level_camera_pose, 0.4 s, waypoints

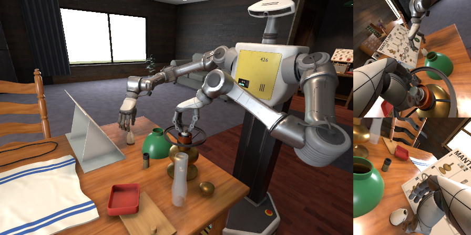R -226 453 907, 0 100 1, -26 1 -97, 54, tips 13 16 134, 25 86 136, 7 85 135, -11 87 132. L 55 342 688, 0 100 -1, 95 0 -32, 18, tips 16 -33 134, 25 -67 135, 6 -68 135, -11 -63 132. Base. Camera 1317, 2 40 92, 100 -5 0
R443613477500600501474501403054t500500500i500500500m500500500r500500500 L514585422500600499595500468018t500500500i500500500m500500500r500500500 B500500500

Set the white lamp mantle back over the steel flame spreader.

R443619477500600500475500403046t500503500i500497500m500498500r500496500 L514586422499600500595500469020t500501500i500498500m500499500r500499500 B500499500
